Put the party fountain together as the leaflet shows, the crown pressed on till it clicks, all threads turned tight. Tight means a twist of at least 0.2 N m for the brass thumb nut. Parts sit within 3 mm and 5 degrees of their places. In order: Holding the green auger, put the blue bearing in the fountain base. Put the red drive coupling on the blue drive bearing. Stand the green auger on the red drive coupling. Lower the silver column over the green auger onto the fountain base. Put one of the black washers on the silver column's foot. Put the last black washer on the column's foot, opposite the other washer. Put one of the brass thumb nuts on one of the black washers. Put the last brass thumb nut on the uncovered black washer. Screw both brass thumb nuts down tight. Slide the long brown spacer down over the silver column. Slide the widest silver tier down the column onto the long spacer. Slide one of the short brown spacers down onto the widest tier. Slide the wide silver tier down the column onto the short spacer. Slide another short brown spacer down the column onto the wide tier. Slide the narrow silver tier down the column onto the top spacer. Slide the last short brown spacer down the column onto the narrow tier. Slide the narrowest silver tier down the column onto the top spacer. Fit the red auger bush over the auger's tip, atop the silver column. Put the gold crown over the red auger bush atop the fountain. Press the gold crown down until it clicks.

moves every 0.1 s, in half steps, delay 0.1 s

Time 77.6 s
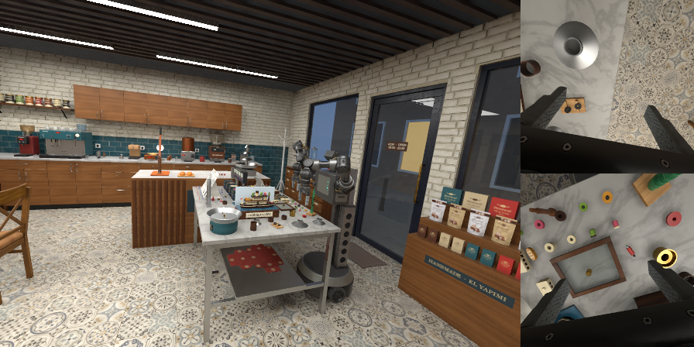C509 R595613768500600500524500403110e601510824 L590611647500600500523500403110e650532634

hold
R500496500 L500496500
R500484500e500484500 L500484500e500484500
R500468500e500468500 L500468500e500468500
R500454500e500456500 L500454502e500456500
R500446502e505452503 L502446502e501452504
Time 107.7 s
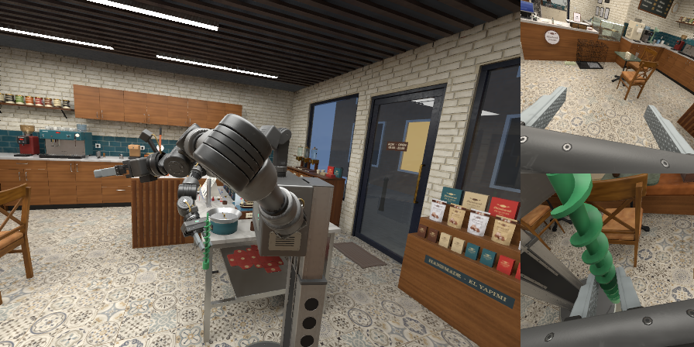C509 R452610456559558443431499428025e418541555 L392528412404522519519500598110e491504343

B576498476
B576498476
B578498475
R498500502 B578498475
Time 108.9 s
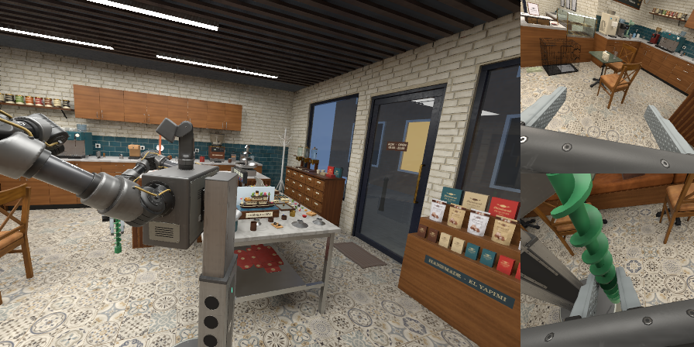C509 R349610476545558431416500445025e339541579 L281528445411522540541500591110e363504356

B578498475
B577498475
B576498476
B575498476
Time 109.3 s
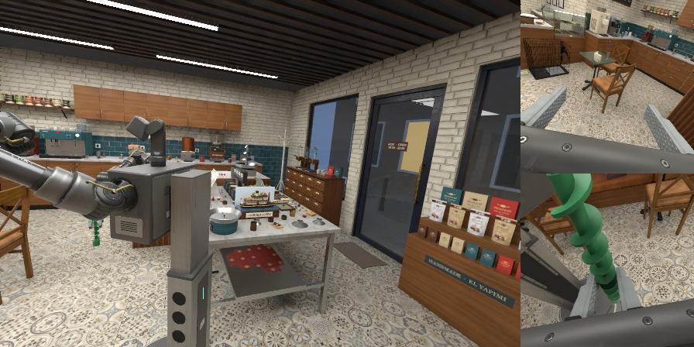C509 R317610487539558428412500452025e315541591 L246528462414522546548500588110e321504367

B572498478
B572498478
B570498478
B567499480
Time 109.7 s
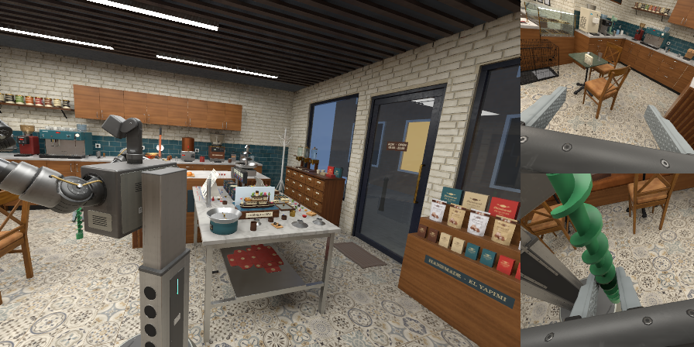C509 R288610500534558426409500458025e292541604 L215527480418522552554500584110e282504380

B566499481
B564499480
B563499479
B560499481
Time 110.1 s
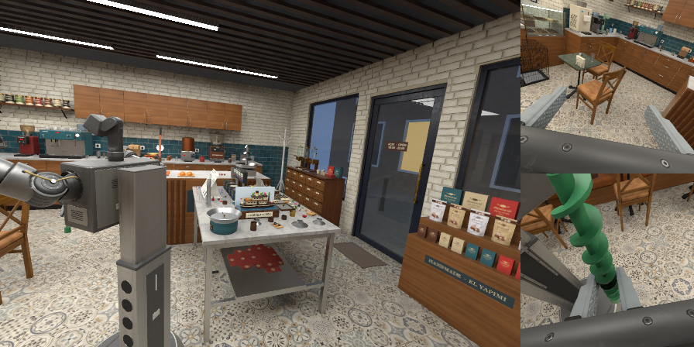C509 R262610513529558424407500464025e273541617 L189528498421522557559500581110e249504394

L500500500 B557499482
B554499483
B552499484
B551499484
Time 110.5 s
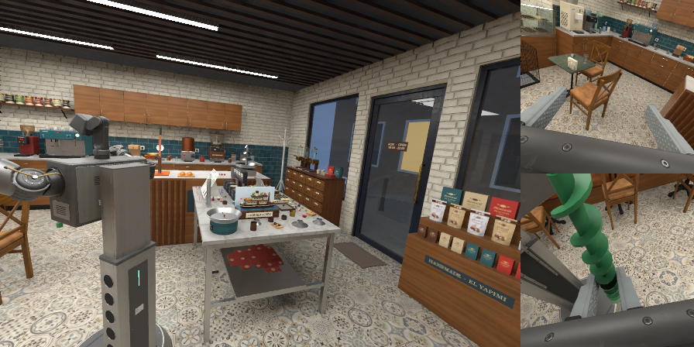C509 R240610526525557422405500469025e257541629 L166528515424522562563500578110e220504408

B547499485
B544499486
B541499488
L506498497500500502500 B539500489
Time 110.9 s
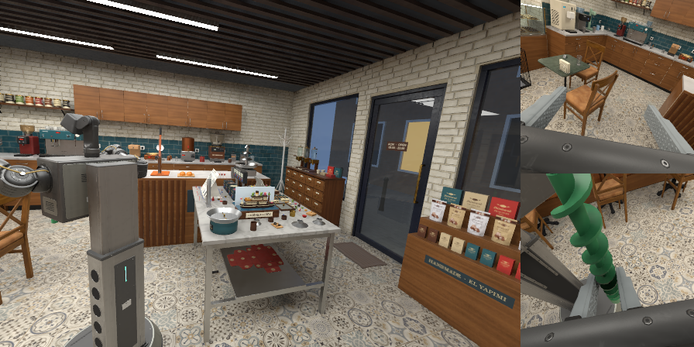C509 R223610538521557421404500474025e244541640 L148528530427522565567500574110e197504421

B536500491
L500500500 B531500490
L502498500 B529500490
B525500492
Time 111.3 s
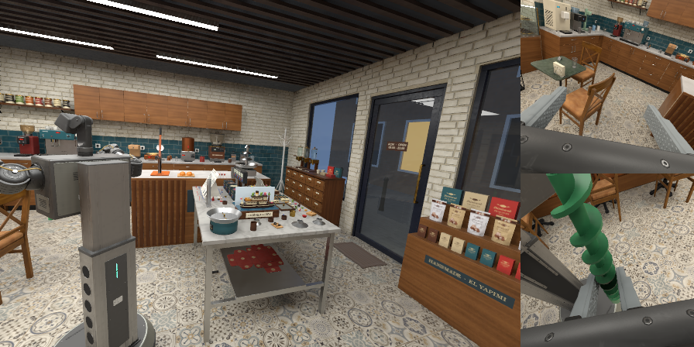C509 R211610547519557420403500477025e234541649 L136528541429522567569500572110e180504431

B522500493
B519500493
B516500494
B512500495
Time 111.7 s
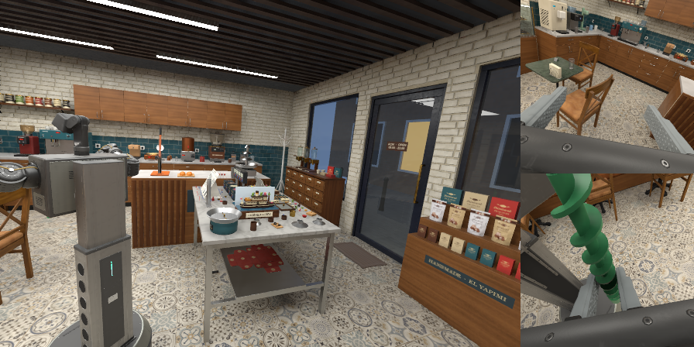C509 R203610552517558420402500478025e228541654 L128528548431522569570500571110e170504437

B508500496
B505500497
B502500497
B502500493
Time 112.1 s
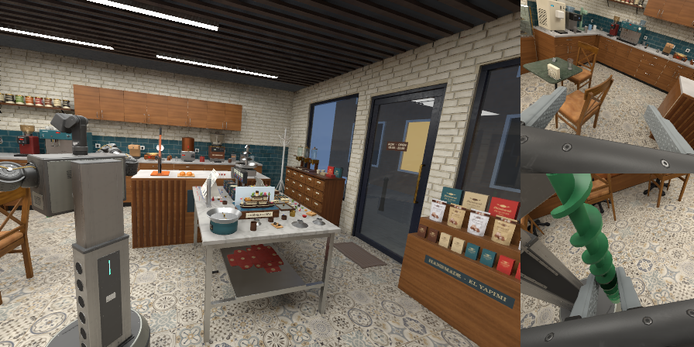C509 R201610554517557420402500479025e226541656 L126528550431522569571500571110e166504440

B503500486
B506500478
L499502506 B508500471
B511500464
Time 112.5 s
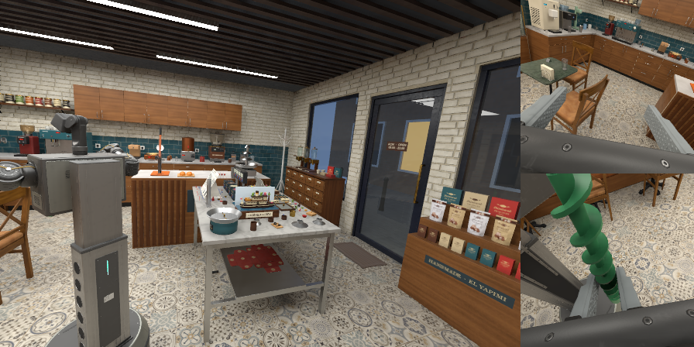C509 R201610558513558419401500484025e229541659 L126527558434522572574500567110e161504445

L501500504 B513499456
B515499449
B516499443
L501500504 B518499438
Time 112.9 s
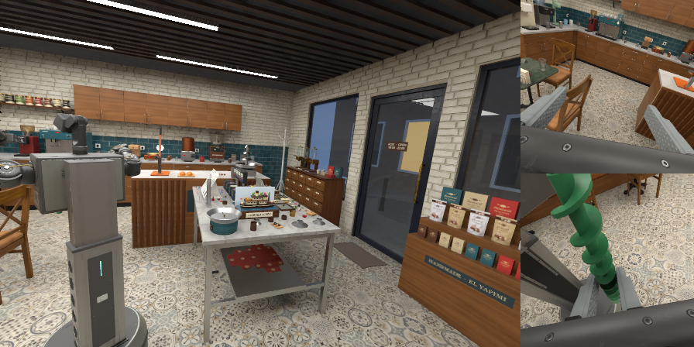C509 R201610572502558418400500497025e242541667 L126528582445522580582500557110e147504464

B520499432
B522498427
R501500504 B522498423
B523498421
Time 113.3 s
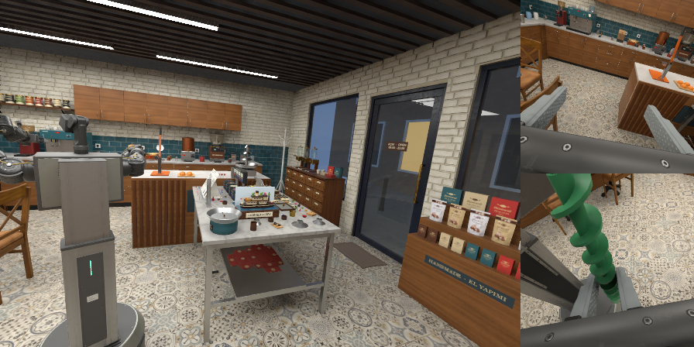C509 R204610592485558420402500518025e263541677 L133528618462522590592500538110e130504496

L504498501 B524498419
R504498499500502500500 B525498416
B525498414
B525498413
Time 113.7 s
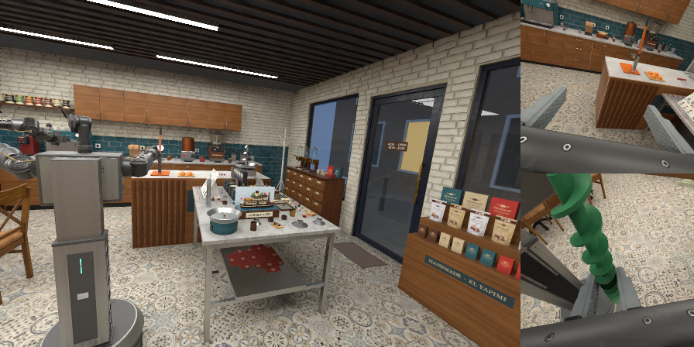C509 R214610615466558426409500542025e291541682 L151528656485522596599500515110e119503539

B524498415
B524498417
B523498418
R500500498 B523498421
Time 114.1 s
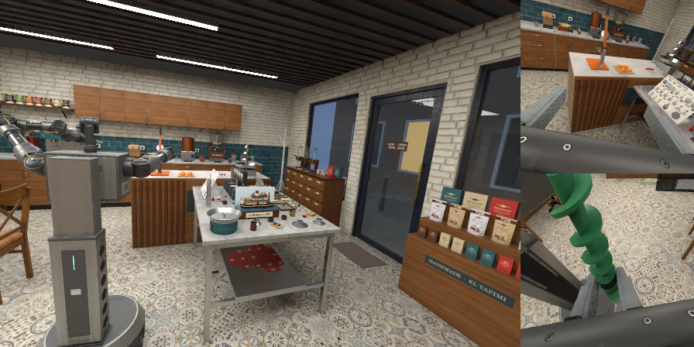C509 R229610635448557436422500563025e321541681 L178528691510522597600500490110e118503585

B522498424
B521498429
B518498435
B517498440
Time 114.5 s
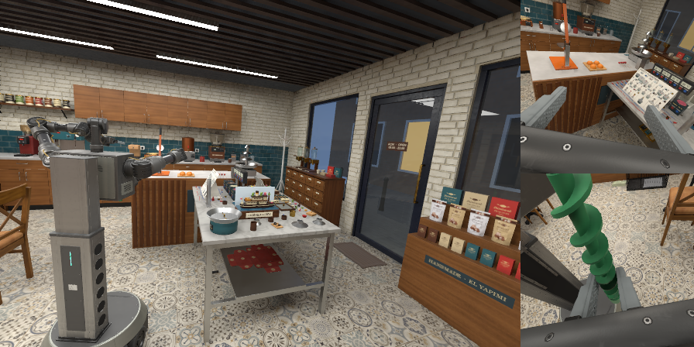C509 R246610649436557449438500578025e346541674 L209528715530522593595500469110e127503625

B516498445
L497498496 B514498452
B511498460
R498498498500498500500 B509499467
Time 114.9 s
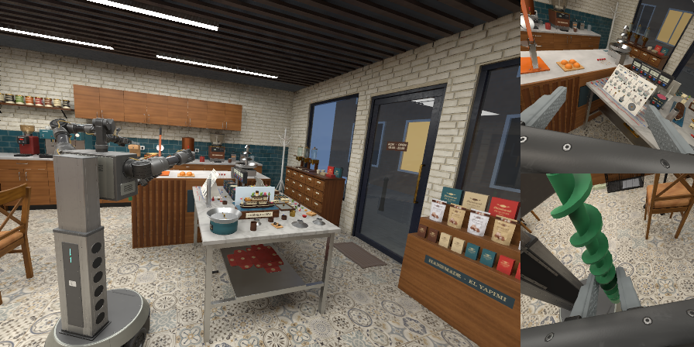C509 R260610656429557460451500587025e363541665 L233528727544522587589500454110e139503653

B507499474
B505499481
L498500498 B503499489
R498500500 L498500498
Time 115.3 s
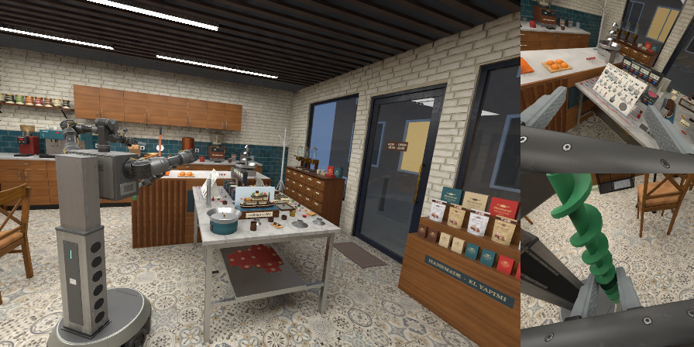C509 R265610659426557464456500590025e370541660 L243528731550522584586500449110e146504665

hold
hold
hold
hold
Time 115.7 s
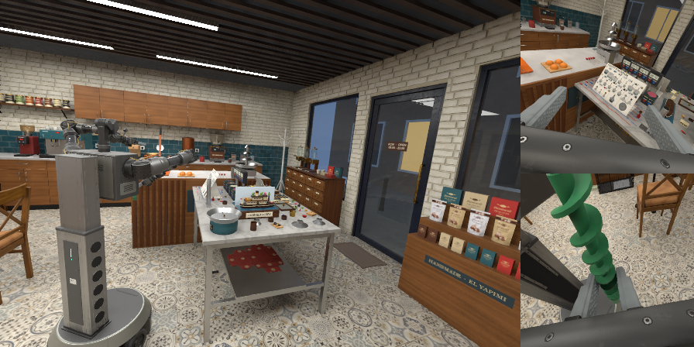C509 R265610659427557464456500590025e370541660 L243528730550522584586500449110e146504666

hold
hold
hold
hold
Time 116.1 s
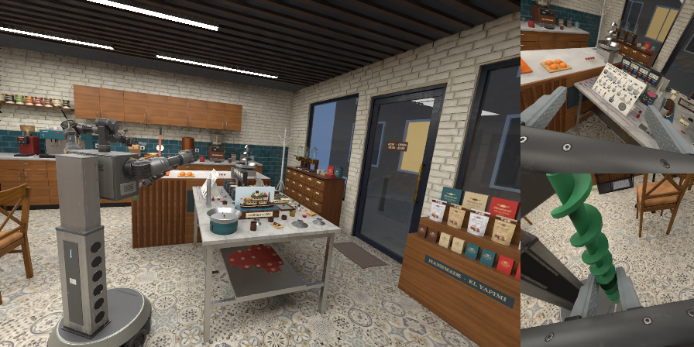C509 R265610659426557464456500590025e371541659 L244528731550522584586500448110e147504666

B500500498
B502500492
B504500482
B507500472
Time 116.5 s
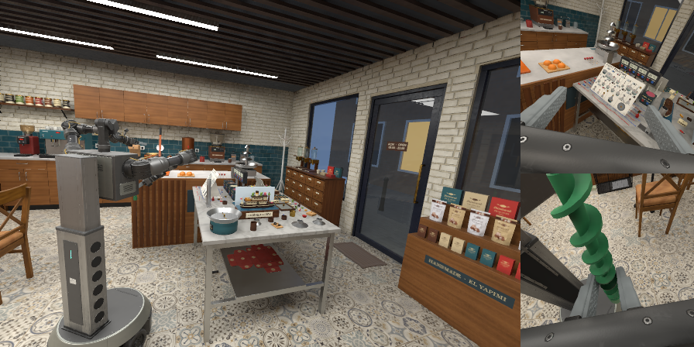C509 R267610659426558466458500591025e371541658 L246527731552522583585500447110e147504667

L507500503 B509500464
R504500501 B511500455
L504500501 B512499448
B513499440
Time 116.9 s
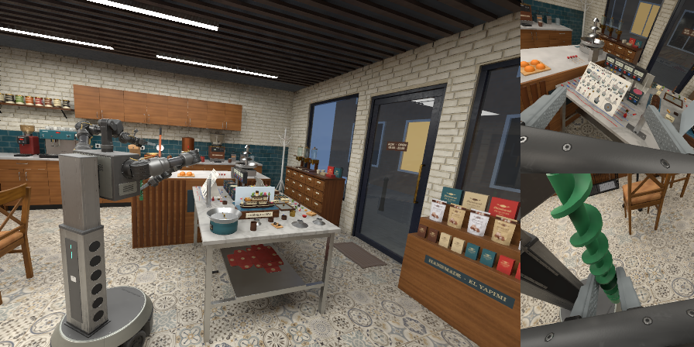C509 R278610662422557475469500595025e381541649 L267528736561522576578500437110e159504682

L504500497 B515499434
B516499429
R504500499 B517499425
B518499420
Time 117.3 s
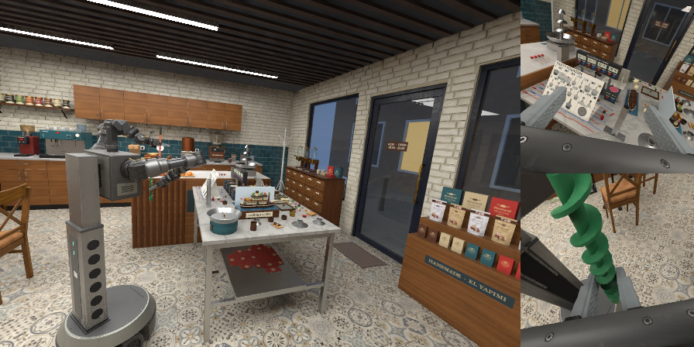C509 R297610662419557491488500599025e395541630 L301528737575522562564500423110e184503705

B518499418
B518498417
B518498416
L502498498 B518498419
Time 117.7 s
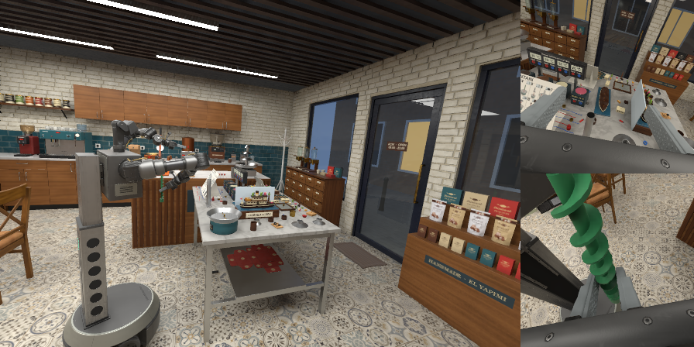C509 R320610658419557511513500599025e407541604 L342528730588522542543500410110e220503727

B518498422
B516498426
B515499431
B513499438
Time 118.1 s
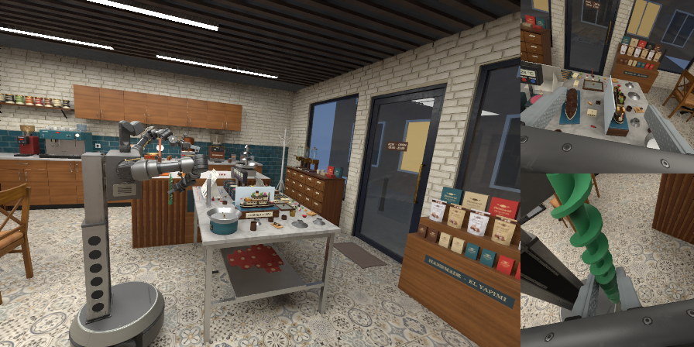C509 R341610649423557529535500594025e413541576 L378528714595522521521500402110e260503739

L496498499 B512499445
B510499451
L496500501 B508499460
B506499469
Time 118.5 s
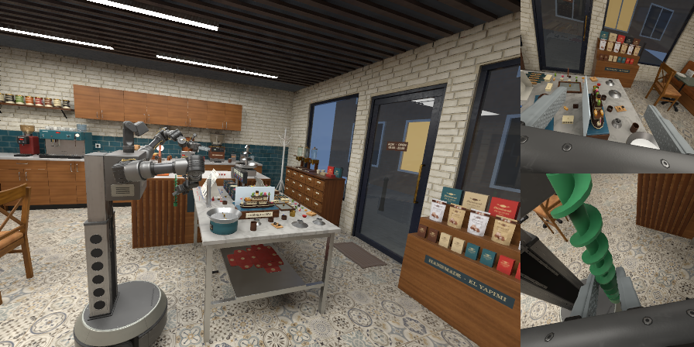C509 R352610641429557540549500587025e412541556 L399528699597522506506500400110e288503742

R496498501 L494498503 B504499478
B502499487
R496500503
hold
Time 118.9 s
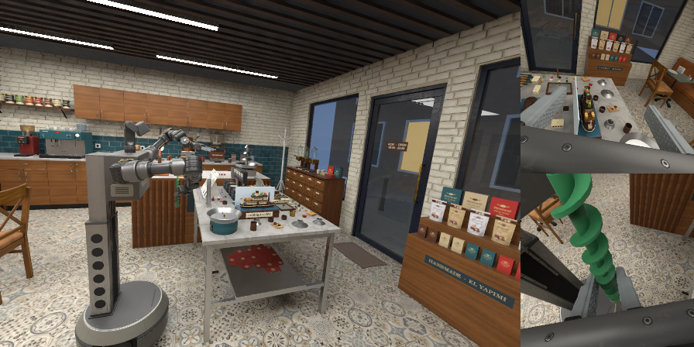C509 R356610637431557544553500585025e411541548 L405528694598522501501500400110e299504742

L498500500
hold
hold
hold
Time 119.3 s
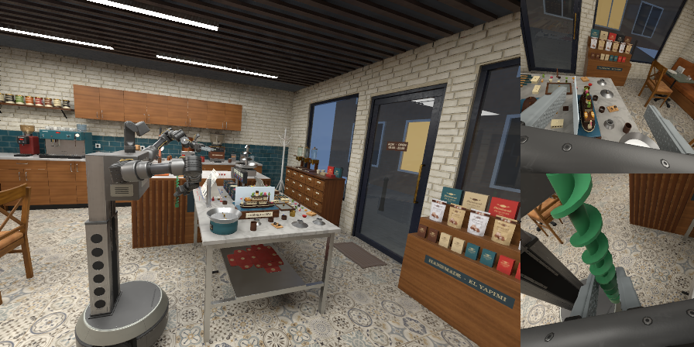C509 R356610637431557544553500585025e411541548 L405528694598522501501500400110e299504742

hold
hold
R487500494 L504514499500502502460 B500500500
R469500490 L512534498499502506460
R444500482 L522562496500504512460
